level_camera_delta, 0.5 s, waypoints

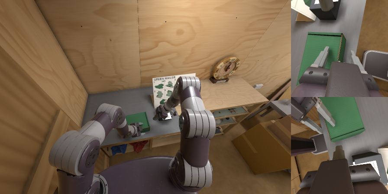R 75 760 451, -48 87 -5, -9 1 100, 0. L -28 817 393, 45 77 45, 21 40 -89, 66. Base. Camera 1795, 0 75 67, 100 0 0

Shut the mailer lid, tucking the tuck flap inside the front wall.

R500500500500500500501 L499505500500500500500 B500500500
